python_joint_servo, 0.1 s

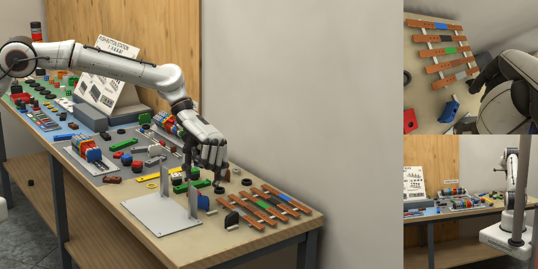R joints 48 39 68 -56 64 29, 468 -625 876, -27 -2 -96, 14 -99 -2, 41, tips 21 24 177, 22 109 178, 9 62 106, -14 57 94, -30 56 85. Torso joints 379. Base. Camera -709 -1437 1532, 77 53 -34, 57 -82 0
arm.servo_j([0.840, 0.678, 1.192, -0.978, 1.112, 0.506])
arm.gripper.move(0.041)
arm.move_thumb(0.021, 0.024, 0.177)
arm.move_index(0.022, 0.109, 0.178)
arm.move_middle(0.009, 0.062, 0.106)
arm.move_ring(-0.014, 0.057, 0.094)
arm.move_little(-0.030, 0.056, 0.085)
torso.move(0.379)
base.move(0.000, 0.000, 0.000)

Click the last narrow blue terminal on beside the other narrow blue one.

arm.servo_j([0.837, 0.679, 1.217, -0.999, 1.086, 0.553])
arm.gripper.move(0.040)
arm.move_middle(0.008, 0.062, 0.106)
arm.move_ring(-0.014, 0.058, 0.093)
arm.move_little(-0.030, 0.056, 0.084)
